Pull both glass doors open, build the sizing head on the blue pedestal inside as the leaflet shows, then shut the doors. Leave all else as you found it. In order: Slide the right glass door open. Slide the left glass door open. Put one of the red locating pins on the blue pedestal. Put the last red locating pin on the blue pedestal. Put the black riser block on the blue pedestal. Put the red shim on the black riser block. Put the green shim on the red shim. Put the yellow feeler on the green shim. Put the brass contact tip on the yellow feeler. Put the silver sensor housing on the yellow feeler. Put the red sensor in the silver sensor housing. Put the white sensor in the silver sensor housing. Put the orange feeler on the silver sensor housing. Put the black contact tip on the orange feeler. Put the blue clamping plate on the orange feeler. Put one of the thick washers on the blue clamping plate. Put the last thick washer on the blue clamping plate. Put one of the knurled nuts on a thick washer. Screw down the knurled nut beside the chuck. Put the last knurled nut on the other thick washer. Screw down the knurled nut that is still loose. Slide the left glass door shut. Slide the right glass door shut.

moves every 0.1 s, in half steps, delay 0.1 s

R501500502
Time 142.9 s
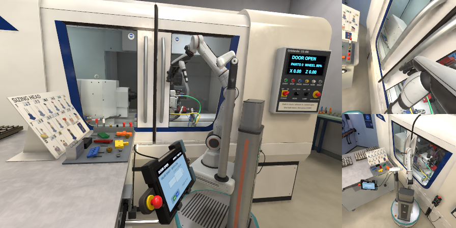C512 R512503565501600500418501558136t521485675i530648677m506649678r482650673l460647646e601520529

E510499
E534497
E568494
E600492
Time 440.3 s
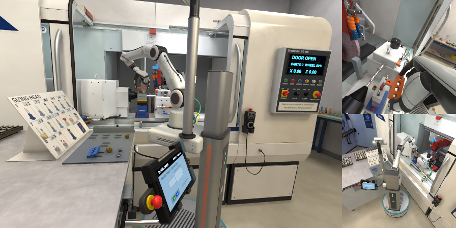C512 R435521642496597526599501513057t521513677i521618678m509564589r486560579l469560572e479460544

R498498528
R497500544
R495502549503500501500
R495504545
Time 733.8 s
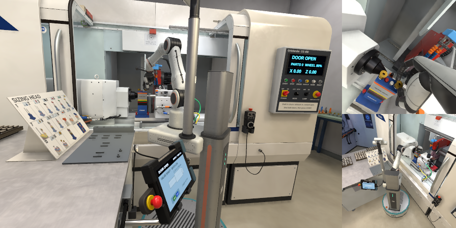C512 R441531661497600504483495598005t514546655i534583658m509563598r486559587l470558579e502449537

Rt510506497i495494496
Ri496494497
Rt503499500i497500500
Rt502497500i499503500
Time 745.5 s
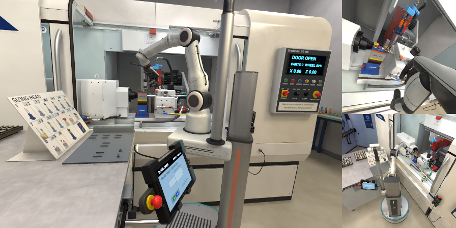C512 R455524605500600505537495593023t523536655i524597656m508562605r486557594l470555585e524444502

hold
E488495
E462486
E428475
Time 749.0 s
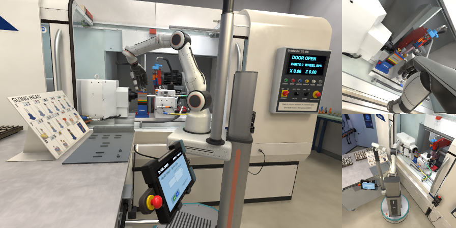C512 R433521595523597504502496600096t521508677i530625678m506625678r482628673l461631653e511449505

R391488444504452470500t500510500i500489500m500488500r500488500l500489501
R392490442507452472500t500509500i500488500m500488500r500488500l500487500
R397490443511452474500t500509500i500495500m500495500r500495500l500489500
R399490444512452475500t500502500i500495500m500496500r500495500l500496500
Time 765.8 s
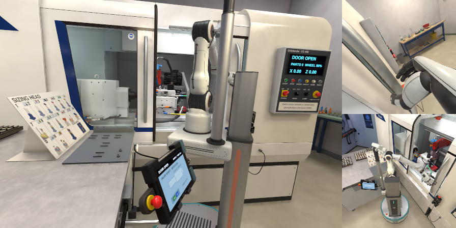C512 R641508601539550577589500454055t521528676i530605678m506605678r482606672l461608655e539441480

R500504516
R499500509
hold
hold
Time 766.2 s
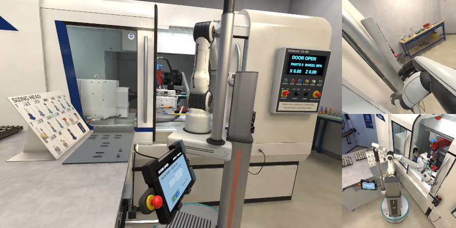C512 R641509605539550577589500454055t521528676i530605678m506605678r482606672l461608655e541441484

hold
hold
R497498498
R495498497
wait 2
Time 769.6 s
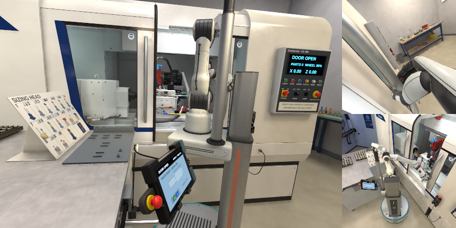C512 R618509600540550577589499454026t522541676i529586676m506590676r482592672l461596655e539442471

Ri501508503m500497499
Ri501511503m500501501
Ri500508502m500504502
Rt500501500m500507503
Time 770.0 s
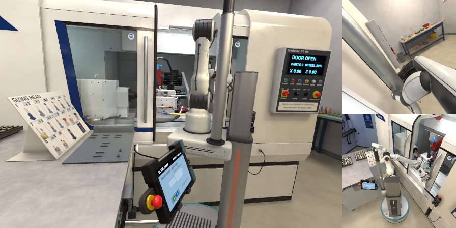C512 R618509601539550577590500455022t521540676i530586676m506581673r482593672l461596655e538442472

Ri500501501m500508503
Rm500507502
R496500500
R488500497t500502500m500502501
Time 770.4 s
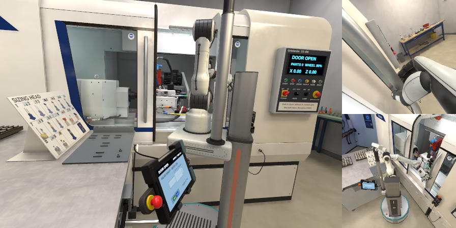C512 R618509601539550577590500455029t521540677i530592678m506589677r482593672l461596655e539442471

R474500497
R450498494
R427498490500498500500t500499500
R403500488t500499500
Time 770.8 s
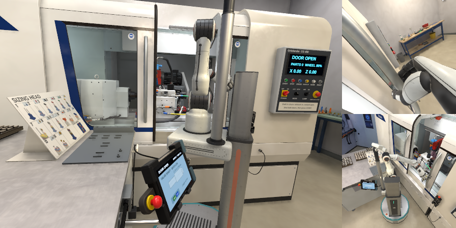C512 R613509600539550577589500455032t522542677i530593678m506598680r482595673l461596655e539442469

R381502487i499489497m499485495r500494499
R367502491499494502500i498478496m500479494r500495499
R368500498i497469495m500476493r500499500
R376500507i499464493m501484495
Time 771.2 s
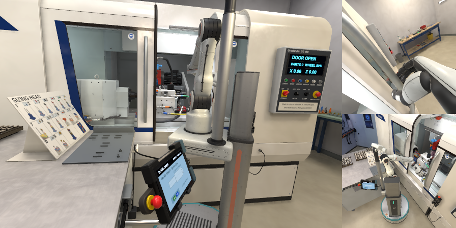C512 R593509594540550576589499454045t521541677i530615681m505600679r482592672l461596655e545444463

R389504508501490503500i500477495m500500501
R396504493i501503501m500505502r500501500
R394500487i501510503m500506502
R391500488499494502500i501510503m500503501
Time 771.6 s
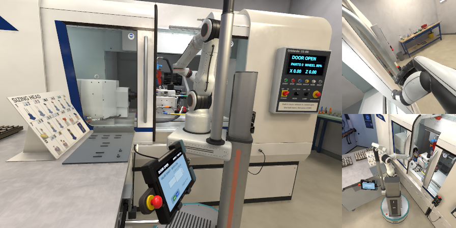C512 R567509594538550578590499456023t522541677i529582675m505589677r482592672l461596655e550443468

R390502490
R393502489500494500500
R389502489
R390500487
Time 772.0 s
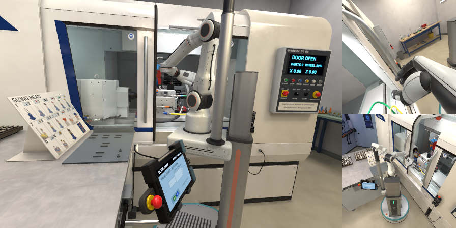C512 R544509591537550579591499458030t522541677i530592678m505592678r482593672l461596655e549441478

R390500487499496502500
R391500488
R393500489501494503500
R402500490
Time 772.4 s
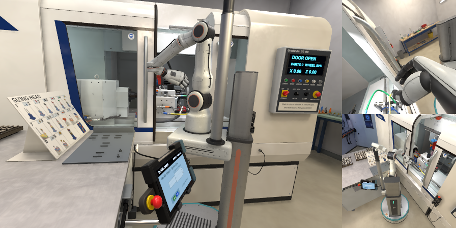C512 R523509588536550579591499459030t522541677i530592678m505592678r482593672l461596655e540441488

R414500489500496500500
R428500493
R440500496
R449500496
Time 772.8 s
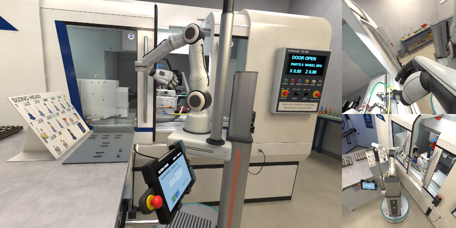C512 R501509585535550579592499460030t522541677i530592678m505592678r482593672l461596655e529442494

R456500496
R465500496
R472500496
R479500497500496500500
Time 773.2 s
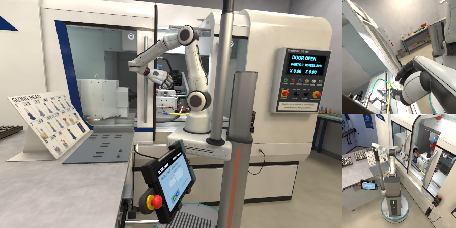C512 R492509584534550580592499461030t522541677i530592678m505592678r482593672l461596655e522444497

R485498498
R487498499
R489498498
R489500498
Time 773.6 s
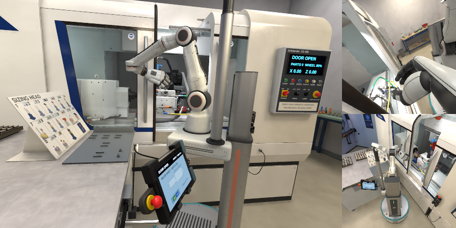C512 R488509583533550580593499462030t522541677i530592678m505592678r482593672l461596655e520444498

R494498499
R498498499
hold
hold
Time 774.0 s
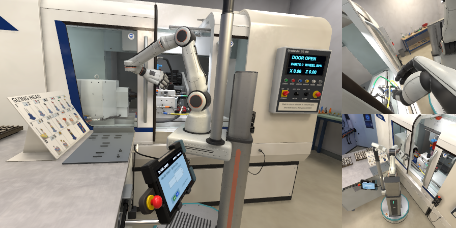C512 R485509583533550580593499462030t522541677i530592678m505592678r482593672l461596655e519445498

hold
hold
hold
R504500500
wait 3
R513498501t500497500i500504500m500504500r500503500l500503500
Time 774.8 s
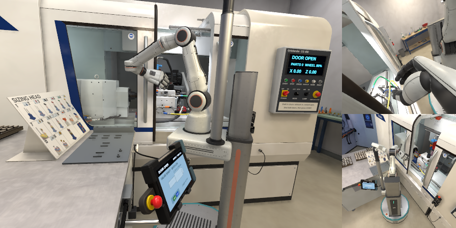C512 R486509583533550580593499462030t522541677i530592678m505592678r482593672l461596655e519445498

R524496502t500491500i500509500m500509500r500509500l500509500
R521496503t500488500i500512500m500512500r500512500l500512500
R507498500499500502500m500509500l500509500
R500498493t500495500
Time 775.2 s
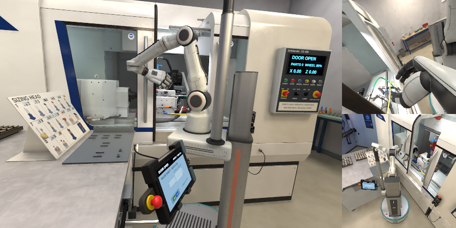C512 R489509584533550580593500463050t521531677i530602678m505602678r482603672l461606655e521444497

R499496486
R498490467r500501500
R496486451
R496484447
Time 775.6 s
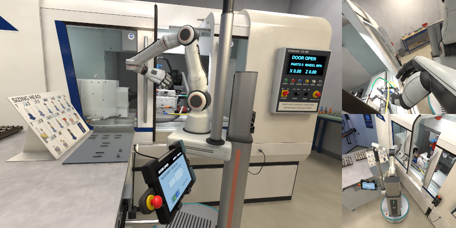C512 R488508580532550580593500462055t521528677i530605678m505605678r482606672l461608655e523444496

R497486452
R497488457
R498492467
R499496481
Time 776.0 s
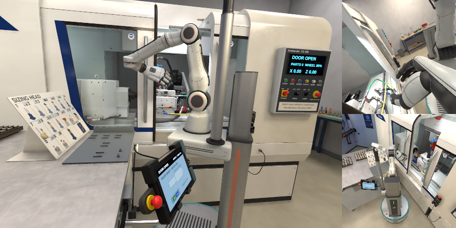C512 R487505569532550580593500463056t521528677i530605678m505605678r482606672l461608655e526443493

hold
R502500501
hold
hold
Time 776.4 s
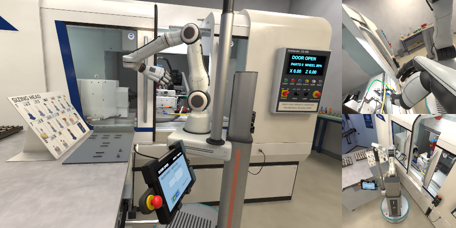C512 R487504567532550580593500462056t521528677i530605678m505605678r482606672l461608655e526442492

hold
R520494502497506505500
R542488503496510511500
R567484504492516518500
R580484505487522523500
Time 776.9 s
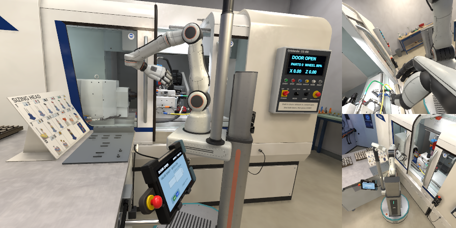C512 R491503567533553578591503459056t521528677i530605678m505605678r482606672l461608655e530442491

R589484510484526528500
R591488514485528530500
R589492517484530532500
R585496521484530532500
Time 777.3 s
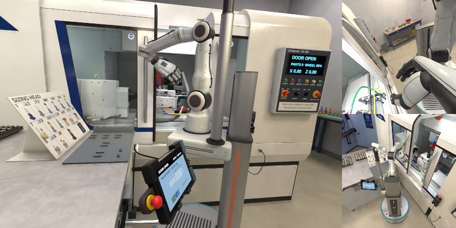C512 R507501568534566567582514444056t521528677i530605678m505605678r482606672l461608655e543441486

R581500528485530533500
R580502533486528531500
R584506535488528532500
R584508530491526532500
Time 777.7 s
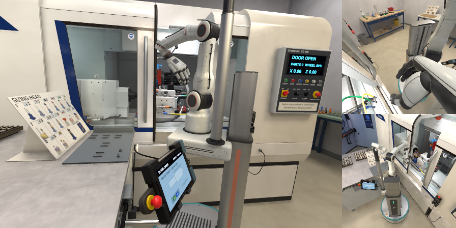C512 R527502574528583549560525424056t521528677i530605678m505605678r482606672l461608655e546441481

R589510522494524531500
R590512508494522531500
R591514490497522533500
R588514475500522532500
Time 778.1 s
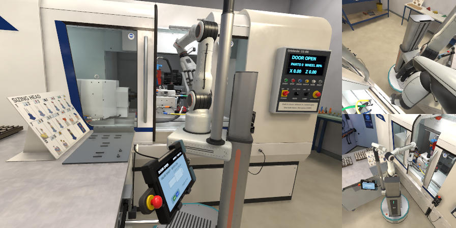C512 R546505578514591539537532413056t521528677i530605678m505605678r482606672l461608655e544441480

R579514463501520531500
R574516455501522531500
R568514454501522531500
R571512460504524530500
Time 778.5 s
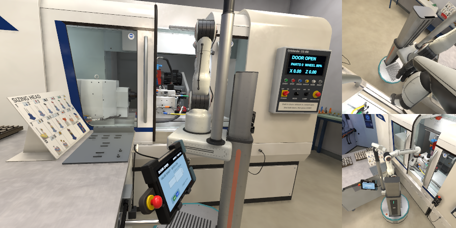C512 R563509571495592539513539409056t521528677i530605678m505605678r482606672l461608655e540442474

R573510473505526528500
R582508490501528526500
R594504506499530522500
R600506519498528520500
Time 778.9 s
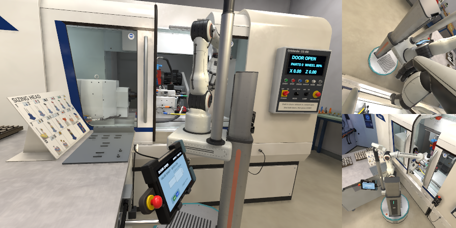C512 R578511565482588544485542410056t521528677i530605678m505605678r482606672l461608655e538441478

R598512522497526517500
R594520525499524518500
R591526527500526521500
R576534528500526528500
